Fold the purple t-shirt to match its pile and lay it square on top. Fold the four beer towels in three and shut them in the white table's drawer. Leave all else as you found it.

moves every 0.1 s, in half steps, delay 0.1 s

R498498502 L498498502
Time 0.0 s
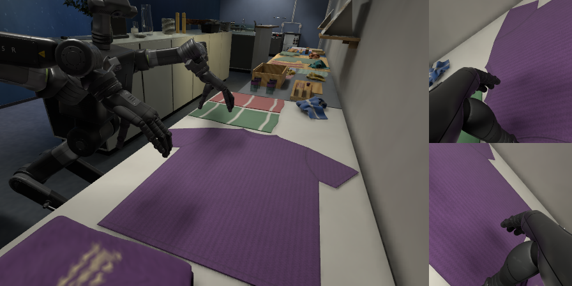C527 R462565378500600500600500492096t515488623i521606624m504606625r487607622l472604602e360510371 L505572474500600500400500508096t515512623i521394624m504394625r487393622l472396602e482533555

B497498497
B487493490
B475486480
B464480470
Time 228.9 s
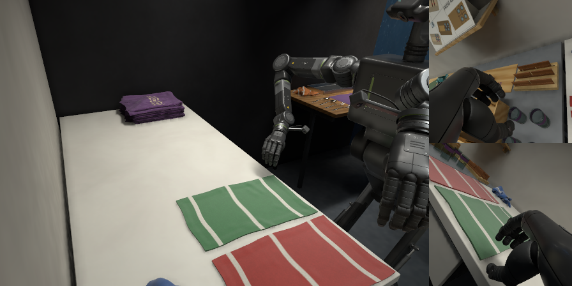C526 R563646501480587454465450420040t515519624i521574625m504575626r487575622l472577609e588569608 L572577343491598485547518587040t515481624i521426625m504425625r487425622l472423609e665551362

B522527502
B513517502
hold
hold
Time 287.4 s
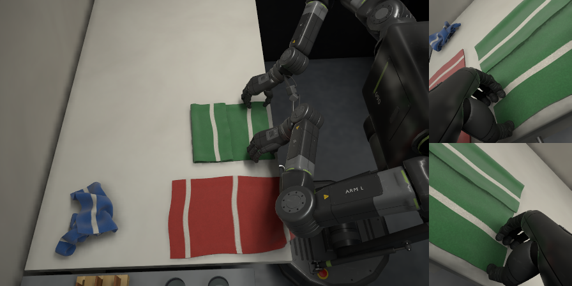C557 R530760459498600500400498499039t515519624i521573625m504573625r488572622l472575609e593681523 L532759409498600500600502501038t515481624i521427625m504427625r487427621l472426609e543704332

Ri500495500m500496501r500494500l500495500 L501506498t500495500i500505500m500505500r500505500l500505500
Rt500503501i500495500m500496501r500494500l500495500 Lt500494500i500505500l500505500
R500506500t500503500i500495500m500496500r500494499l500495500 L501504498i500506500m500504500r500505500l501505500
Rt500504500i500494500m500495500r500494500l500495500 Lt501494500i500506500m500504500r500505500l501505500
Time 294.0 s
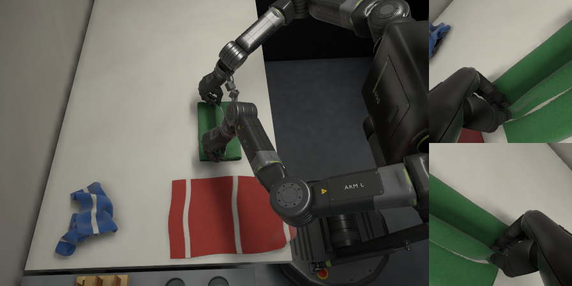C557 R491756459518598500402518499000t515536624i522550626m503550625r488547622l472549609e566687509 L494755408518598500598483502002t516464625i522448626m504446626r487452622l472451609e538695334

Lt503462481i496523489
hold
R503498499501500498500
hold
L503498499
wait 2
L503498497
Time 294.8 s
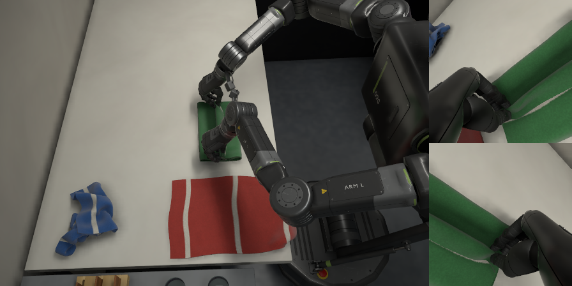C557 R491756459518598500402518499000t515536624i522550626m503550625r488547622l472549609e566687509 L494755408517598500598483502002t516464625i522448626m504446626r487452622l472451609e538695334

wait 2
R501496498499500502500t504532486i497482492m501492496r500502500l500502500 Lt503466484i497519492m501508496r500498500l500498501
R501496498500500504500t502513495i498500499m501505499r500507500l498510501 L503498499499500502500t501485493i499503497m500496498r499489501l498490502
R503496499500500504500t500491500i500517501m500521502r499523500l499521501 L503496499500500504500t499508499i499485500m500485500r499480501l499479501
R503494499500500504500t500482500i500522500m501523500r499524500l500519500 L503494499500500504500t499517499i499479499m500482500r500480500l500480500
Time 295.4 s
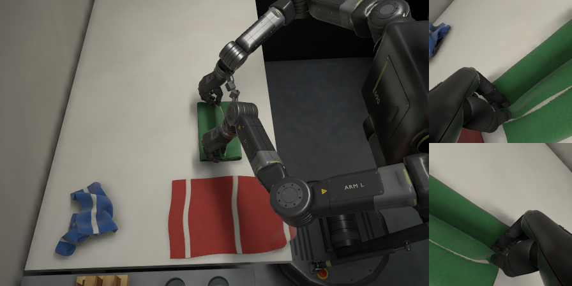C557 R491755459516599500401516499001t514536624i521552626m504553625r488552622l471555610e567687509 L495755408517599500599483502003t516463624i522446626m504443625r487446622l471445611e539695334

R501494498500500506500t501481500i500521498m500519499r500518500l501514499 L501496498500500506500t499521500i499479499m500484500
R501494498501500507500t500488500m500508499r501508499l501508499 L501496498501500507500t499513500i499488499m500492500r501491499l502493499
R503494499501500507500t500497500i500505500m500502500l501506499 L501496498502500505500t500504500i500497500r501494500l501495499
R503494497500500506500r500501500l501504500 L501494498500500504500t500499500l501496499
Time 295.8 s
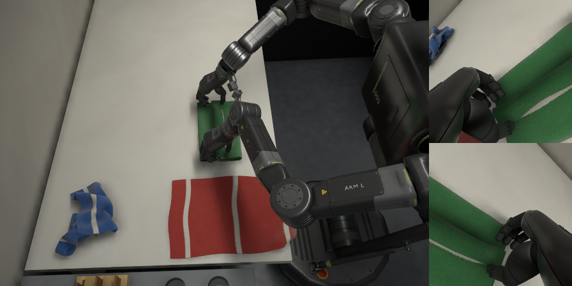C557 R491755459512599500401512499041t515518624i521575625m504575625r487574622l472574609e568687510 L494755408512599500599488501041t515482624i521425625m504426625r487428622l472427610e539695333

R501494498500500506500t500501500i500499500 L501494498500500506500
R501494498500500506500 L501494498500500506500
R501494498500500504500 L501496498500500504500
R502496496500500504500 L501498498500500504500
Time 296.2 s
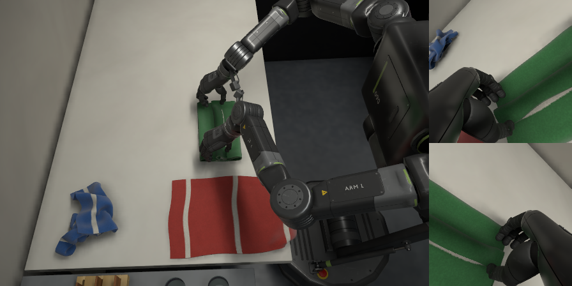C557 R491754459508600500400508499040t515519624i521574625m504574625r487574622l472577609e569687511 L494754408509600500600491502040t515480624i521426625m504426625r488425622l473424609e539695333

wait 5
R503496499 L503496499
hold
R503496499
hold
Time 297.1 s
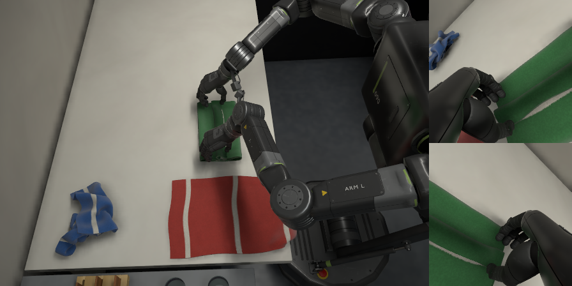C557 R491754459507600500400507499040t515519624i521574625m504574625r487574622l472577609e570688511 L494754408507600500600493502040t515480624i521426625m504426625r488425622l473423609e539695332

hold
R496494498 L496496498
R490492498 L488492497501500503500
R482488497501500503500 L482488497500500504500
R476484496500500504500 L476484496500500504500
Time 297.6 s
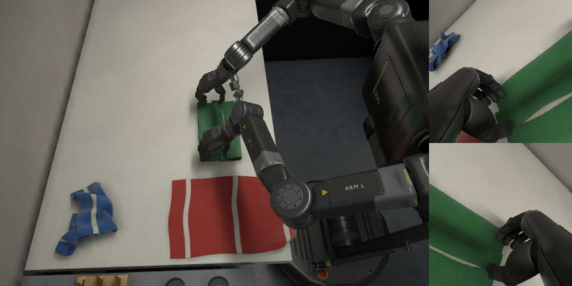C557 R489753459507600500400507499040t515519624i521574625m504574625r487574622l472577609e569687511 L492753408506600500600494502040t515480624i521426625m504426625r488425622l473423609e539695333

R470478494500500506500 L471476497500500504500
R467472495500500506500 L466472494500500504500
R467468491 L466468493500500506500
R469468487500500504500 L469468487e491476496
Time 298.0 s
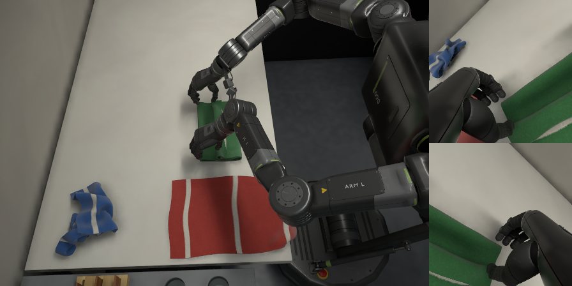C557 R482749458503600500400503499040t515519624i521574625m504574625r487574622l472577609e566687509 L485749408503600500600497502040t515480624i521426625m504426625r488425622l473423609e538692333

R474468485e479490489 L474470485500500504500
R480472485501500503500 L481474483
R486476486501500503500 L488476488
R493484491 L491482490
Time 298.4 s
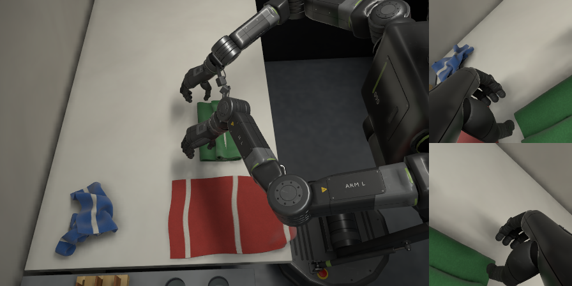C557 R477743455501600500400501499040t515519624i521574625m504574625r487574622l472577609e562686507 L480743405501600500600499502040t515480624i521426625m504426625r488425622l473423609e536688332

R497490497
hold
R502498496
hold
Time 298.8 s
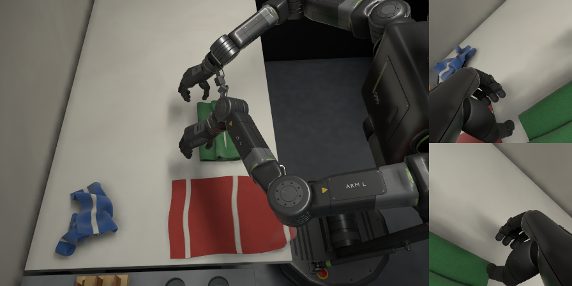C557 R476742455500600500400500499040t515519624i521574625m504574625r487574622l472577609e561685506 L479742404501600500600499502040t515480624i521426625m504426625r488425622l473423609e536687331

hold
hold
R509498499 L509496499
R517498501501500498500 L516496502501500498500
R525496502500500494500 L524498504502500496500
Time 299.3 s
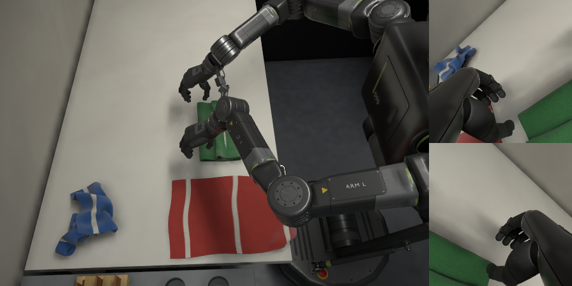C557 R477742454501600500400501499040t515519624i521574625m504574625r487574622l472577609e561685506 L480742404501600500600499501040t515480624i521426625m504426625r488425622l473423609e536687331

R532496502501500492500 L533500505500500494500
R539498505501500492500 L541500506499500491500
R546502504499498491500 L547500506500502489500
R550502505500500489500 L549502507500502489500
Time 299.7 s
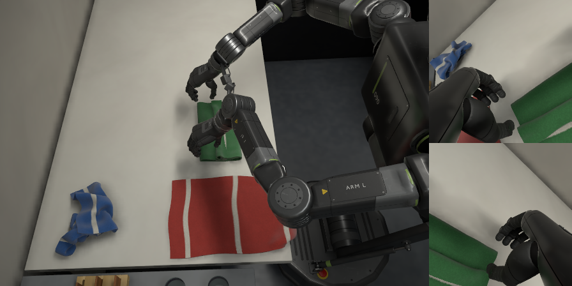C557 R484742455506600501400506498040t515519624i521574625m504574625r487574622l472577609e563685508 L487742406506600500600494501040t515480624i521426625m504426625r488425622l473423609e536688331

R548502505500500489500 L548504505499500491500e502502501
R549504503500500489500 L548504505499500491500e502502501
R550508504500500489500 L548506505500500489500e502506501
R550512504500500489500 L548512505500500489500e504512502
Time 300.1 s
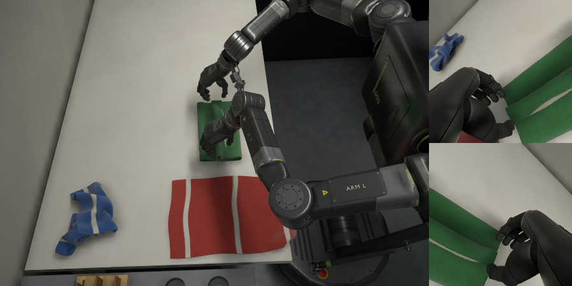C557 R494743457513599500401513498040t515519624i521574625m504574625r487574622l472577609e568683512 L497743408513599500599487501040t515480624i521426625m504426625r488425622l473423609e537689330

R550516504500500489500 L548516505500500489500
R546518504499500491500 L544520503499500491500
R539522501500500494500 L538522503500500494500
R526524500 L528524501
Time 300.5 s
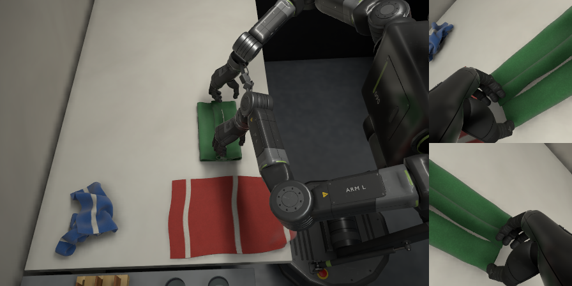C557 R504747458520598500402520498040t515519624i521574625m504574625r487574622l472577609e572683515 L506747409519598500598481501040t515480624i521426625m504426625r488425622l473423609e538692331

R518526499 L518526499
R512522498 L509522499
R507516499 L506518500
R503508497 L504508500
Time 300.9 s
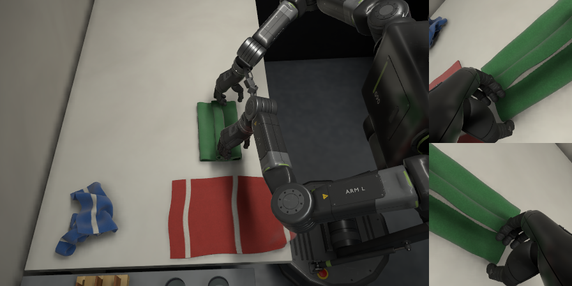C557 R507752458521598501402521498040t515519624i521574625m504574625r487574622l472577609e574684515 L509753409520598500598480501040t515480624i521426625m504426625r488425622l473423609e539696331

L503502499
hold
hold
R499498497 L499498497
R494498498 L494498498
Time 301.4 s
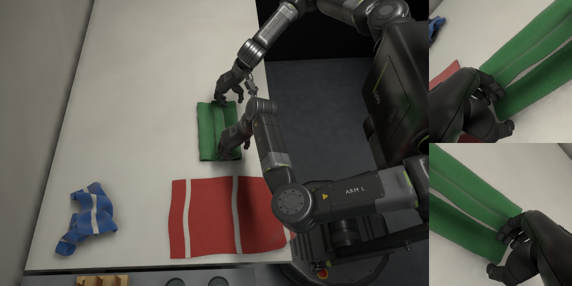C557 R507753458521598501402521498040t515519624i521574625m504574625r487574622l472577609e574685515 L510754409520598500598480501040t515480624i521426625m504426625r488425622l473423609e539697331

R490500498 L490498498
R486500498 L486498498501500498500
R482498497 L481500499
R479498498 L479498498
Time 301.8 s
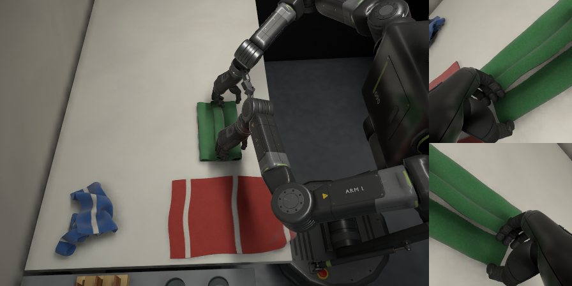C557 R504754458521598501402521498040t515519624i521574625m504574625r487574622l472577609e573686514 L507754409521598500598479501040t515480624i521426625m504426625r488425622l473423609e539696331

R477498497 L477498497
R477496499 L477496497
R477494499e486498492 L477496499
R477496497e484496491 L477496499
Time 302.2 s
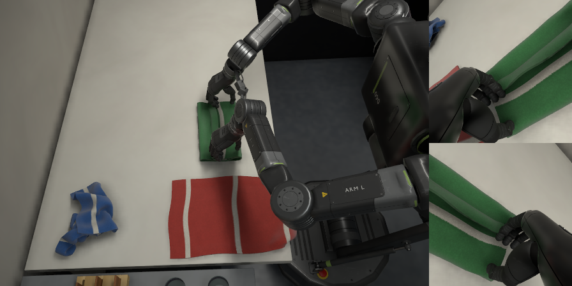C557 R499754458521598501402521498040t515519624i521574625m504574625r487574622l472577609e570686512 L502754409521598500598479501040t515480624i521426625m504426625r488425622l473423609e539696332

R477496497 L478496500
R479494498 L479494498
R481490499 L482492497e495488507
R486490498 L486492498
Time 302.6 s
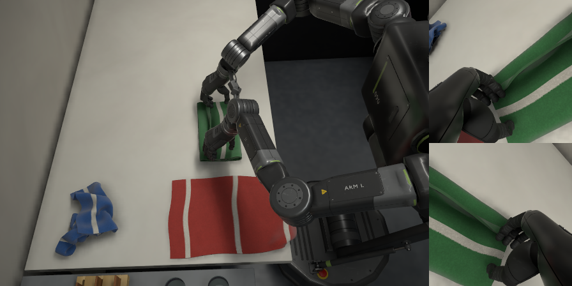C557 R494753458521598501402521498040t515519624i521574625m504574625r487574622l472577609e567686510 L497753409521598500598479501040t515480624i521426625m504426625r488425622l473423609e538695334

R490492498 L490494498
R494494498 L494494500
R496496498 L496494498
hold
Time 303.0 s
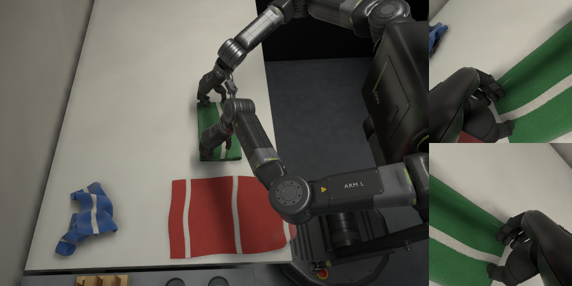C557 R492752458521598501402521498040t515519624i521574625m504574625r487574622l472577609e565686509 L494752409521598500598479501040t515480624i521426625m504426625r488425622l473423609e538693335

hold
hold
R493492497499500502500 L493492495501498503500
R483484495498500504500 L483486493500498504500
R472476490499500508500 L470480488499498508500
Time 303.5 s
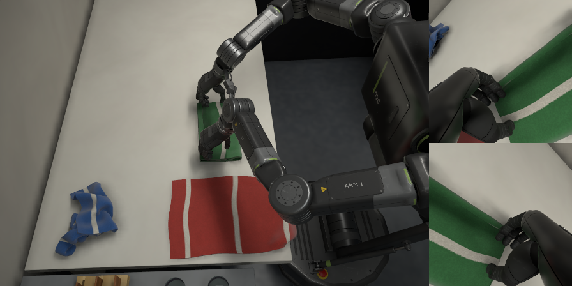C557 R490752457520598500402520498040t515519624i521574625m504574625r487574622l472577609e565686509 L493751409520598501598480501040t515480624i521426625m504426625r488425622l473423609e538693335

R467472486501500509500 L466476484498500510500
R465468475500500511500 L465470470500500511500
R465466459500500511500 L464464457500500511500
R468466446500502511500 L468466441501500509500
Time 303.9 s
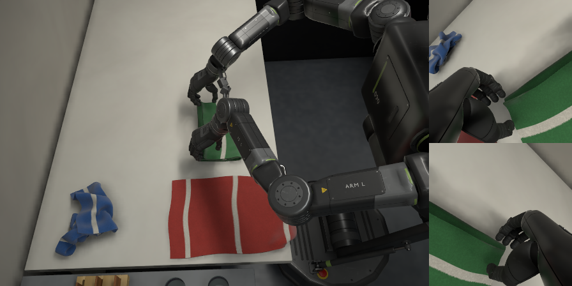C557 R483746454514599499401514498040t515519624i521574625m504574625r487574622l472577609e562686506 L486747404514599500599486502040t515480624i521426625m504426625r488425622l473423609e537690333

R471466434501500509500 L470466431501500509500e498480441
R474470427501500509500 L473472424501500509500e501480435
R477476424501500509500e458500455 L478478422501500509500
R477486424501500507500e461500454 L480486423500500506500
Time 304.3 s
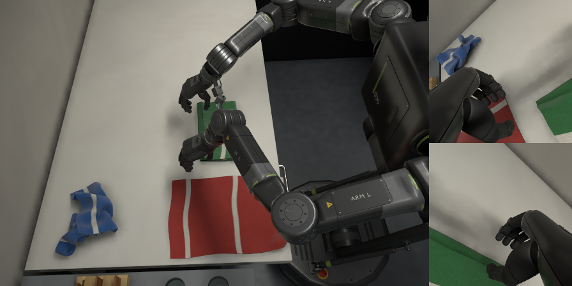C557 R476740440507600500400507499040t515519624i521574625m504574625r487574622l472577609e554687499 L479741390507600500600493502040t515480624i521426625m504426625r488425622l473423609e536686321

R480492427500500506500 L479492424500500506500
R480498427500500506500 L479498426500500504500
R480500427500500506500 L479500424500500504500
R482502423500500504500 L481502421500500504500
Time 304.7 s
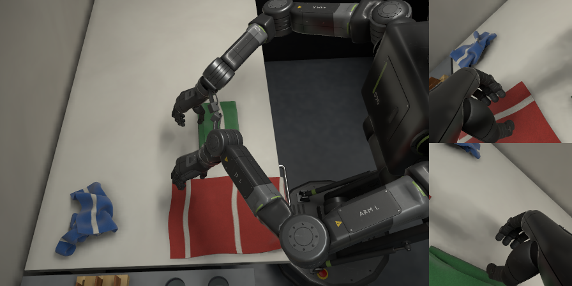C557 R472739425503600500400503499040t515519624i521574625m504574625r487574622l472577609e546688489 L474740375503600500600497502040t515480624i521426625m504426625r488425622l473423609e539685308

R483504421500500504500 L483506421500500506500
R483506421500500506500 L483508421e522496451
R485508422500500506500 L485508422500500504500e522494453
R486508423500500504500e476502432 L485508422
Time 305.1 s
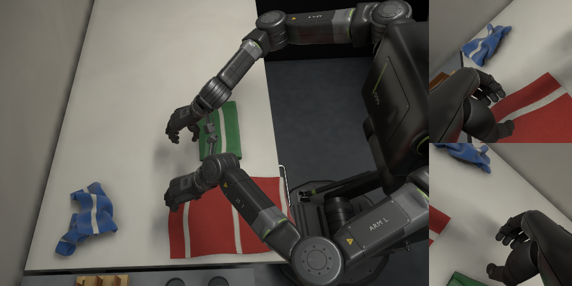C557 R468741408500600499400500499040t515519624i521574625m504574625r487574622l472577609e540690476 L470741358500600500600500502040t515480624i521426625m504426625r488425622l473423609e544685298

R487508426 L487510426501500503500
R486510429 L487512427
R490516431499500502500 L490516431499500502500
R490526431 L488526430
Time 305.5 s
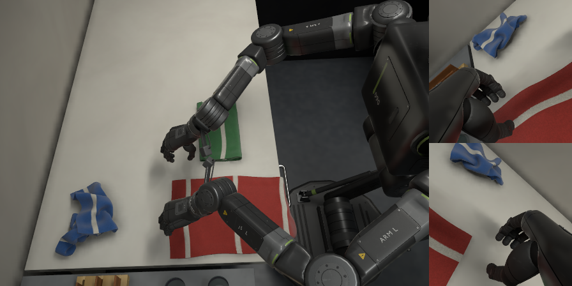C557 R464743393499600500400499499040t515519624i521574625m504574625r487574622l472577609e536691461 L467744343498600501600502502040t515480624i521426625m504426625r488425622l473423609e549685289

R491536433 L491536433
R494540452 L494540452
R498538473 L498538473
R499532493 L501532492
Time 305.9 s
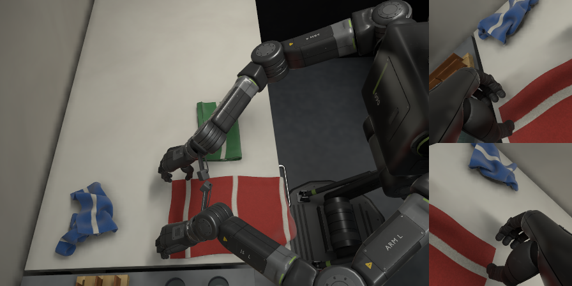C557 R463751380498600500400498499040t515519624i521574625m504574625r487574622l472577609e536694446 L465752330498600500600502502040t515480624i521426625m504426625r488425622l473423609e553687285

R503528499499500502500 L503526499
R504514502 L501514503
hold
hold
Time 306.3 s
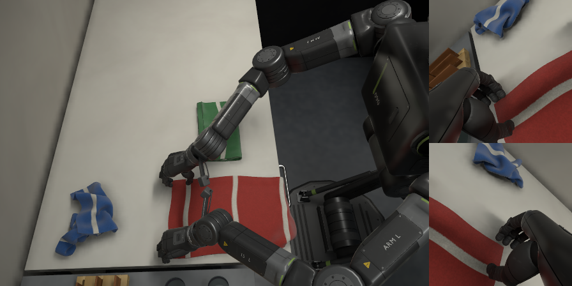C557 R463756380498600500400498499040t515519624i521574625m504574625r487574622l472577609e537697444 L465757330498600500600502502040t515480624i521426625m504426625r488425622l473423609e554690285

R502498501
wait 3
R502498505 L502496505
Re497492501
hold
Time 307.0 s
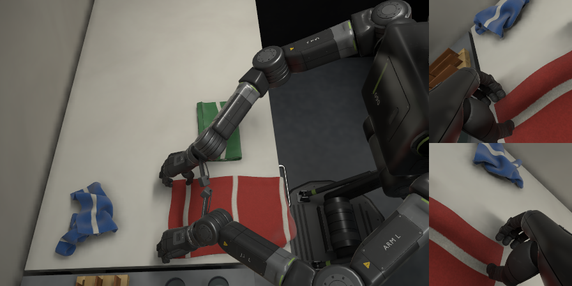C557 R463756380498600500400498499040t515519624i521574625m504574625r487574622l472577609e537697444 L465757330498600500600502502040t515480624i521426625m504426625r488425622l473423609e554690285

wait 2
R502496501
R502500501 L502500501
R504506502 L504504502
R506508502 L504506502
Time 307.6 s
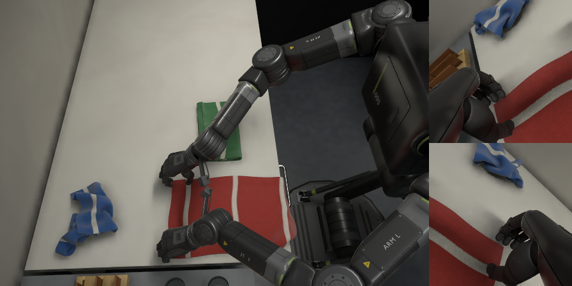C557 R462756380498600500400498499040t515519624i521574625m504574625r487574622l472577609e536696444 L465757330498600500600502502040t515480624i521426625m504426625r488425622l473423609e554690286

hold
hold
hold
R503500503 L503498503
R503502503 L501502503
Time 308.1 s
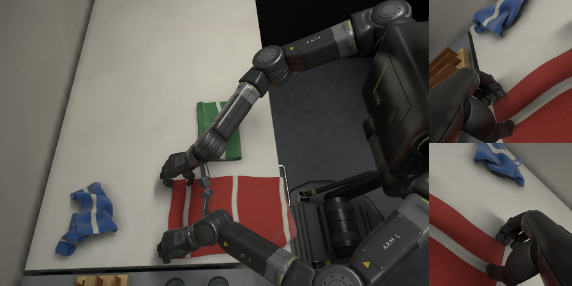C557 R463758380498600500400498499040t515519624i521574625m504574625r487574622l472577609e537697444 L465758330498600500600502502040t515480624i521426625m504426625r488425622l473423609e554691286

R502504501 L501504503
R502504501 L502504501
R502506501 L502504501
R501506503 L502504501
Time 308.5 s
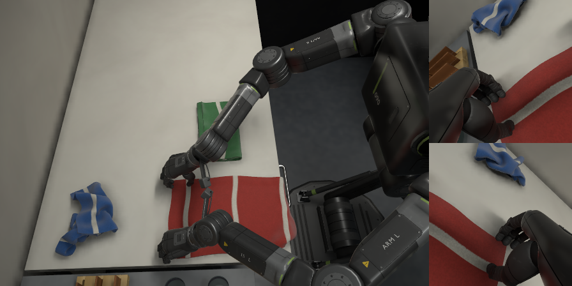C557 R463759380498600500400498499040t515519624i521574625m504574625r487574622l472577609e537697443 L465759330498600500600502502040t515480624i521426625m504426625r488425622l473423609e554691286

L502504501t500500501
hold
R501502503
hold
hold
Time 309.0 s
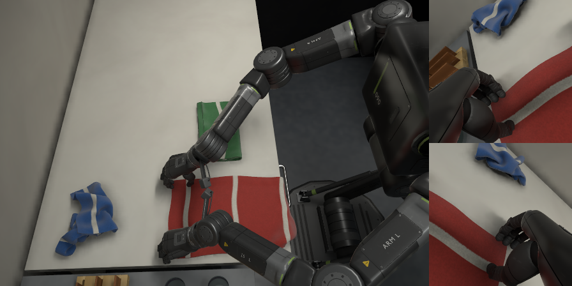C557 R463759380498600499400498498040t515519624i521574625m504574625r487574622l472577609e537697443 L465759330497600500600503502039t515480625i521426625m504426625r488425622l473423609e554691286

hold
R501504503
hold
Rt500501501 L502506501
hold
hold
R503506503t501501500
Lt500500499
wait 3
Rt501504500i500498501m500497500r500497500l500498500 Lt500498501i500503500m500503501r500503500l500503500
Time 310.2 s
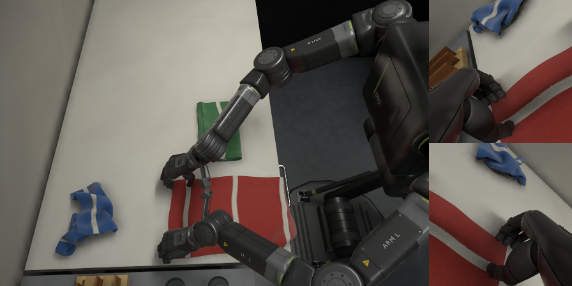C557 R463759380498600499400498498039t515520625i521574625m504574625r487574622l472577609e537697443 L465760330497600500600503502040t515481624i521426625m504426625r488425622l473423609e553692287

Rt501506500i500496500m500495500r500495500l500496500 Lt500496501i500505500m500505500r500506500l500505500
Ri500495500m500495500r500495500 Li500505500m500505500l500505500
Rt500506500i500494500m500495500r500495500l500496500 Lt500494500i500505500m500506500r500506500l500505500
Rt500506500i500495500m500495500r500494500l500495500 Lt501494500i500505500m500505500r500506500l500505500
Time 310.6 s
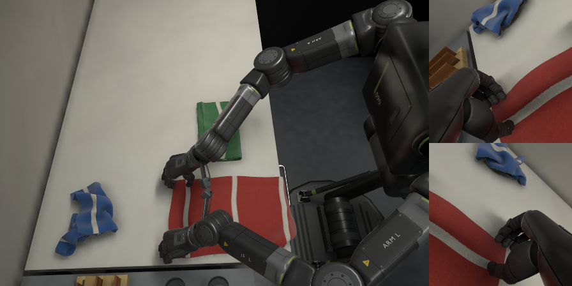C557 R463759380498600499400498498031t515523625i521570625m504569625r487569622l472573609e537697443 L465759330497600500600503502034t514480625i521431625m504431625r488431622l472428609e553692287

Rt500506500i500495500m500495500r500494500l500495500 Lt501494500i500505500m500505500r500506500l500505500
R500504504t500507500i500494500m500495500r500494500l500495500 Lt501494500i500505500m500505500r500506500l500505500
Rt500507500i500495500m500494500r500494500l500494500 Lt500493500i500505500m500505500r500506500l500505500
Rt501507500i500494500m500494500r500494500l500494500 Lt500493500i500506500m500505500r500506500l500505500
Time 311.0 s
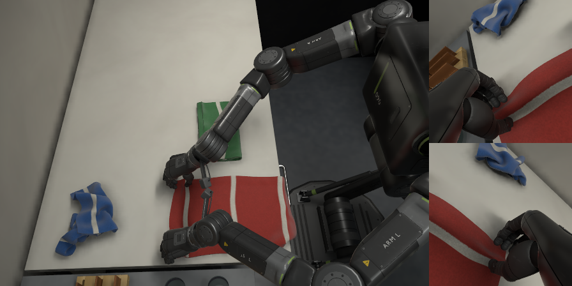C557 R463759380498600499400498498021t514527625i521564626m504564626r487562622l472567609e537697443 L465759330498600500600502502023t515475625i521436626m504437625r488438622l472435609e553692287

R500506504t501508499i500494500m500494500r500494500l500494500 Lt500493500i500506500m500505500r500506500l500505500
Rt501504499i500494500m500493499r500494500l500494500 Lt501493499i500506500m500505500r500506500l500505500
Ri500493499m500493499r500494500l500494500 Lt501492499i500506500m500505500r500506500l500505500
Ri500493499m500494499r500494500l501494500 Lt500492499i500507499m500505500r500506499l500505500
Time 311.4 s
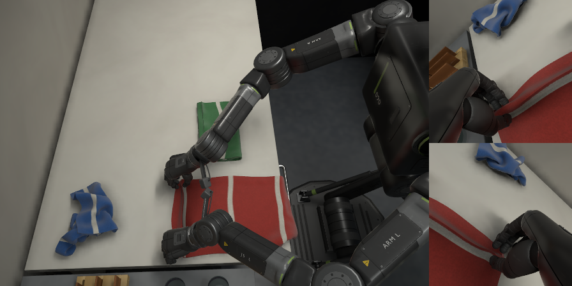C557 R463759380498600499400497498010t515532625i521557626m504557626r487555622l472559610e537697443 L465759330497600500600503502011t515469625i521443626m504443625r488446622l472441609e553692287

Ri500493500m500494500r500494500l501494500 L504504500i500507499m500505500r500506499l500505500
Ri500494500m500494500r500495499l500494500 Lt500498500i500507499m500506500l501505500
Ri500494499m500494500l500494500 L503506499t500499499i500507498m500506499r500503500l501506500
Rt500508498m500497498 Li500502499m500507499
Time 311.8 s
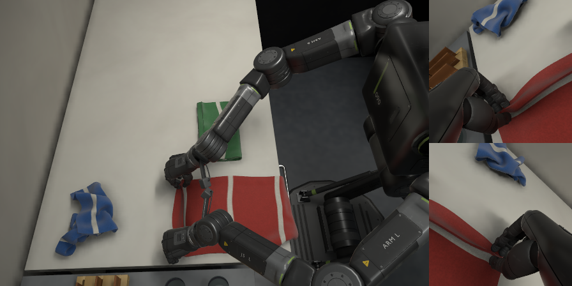C557 R463759380497600499400497498005t516532625i521551626m504552626r487548622l472552610e537697443 L465759330497600500600503501005t515467625i521448626m504448626r488452621l472447609e553692287

Rt501522493i499490496m501494496 Lt501482495i499508497m500504498
Rt503534486i498483492m501491494 L505506498t503469489i498514494m501506496
Rt503536483i497481491m501489495 Lt505459481i498520490m501508494
Rt503536483
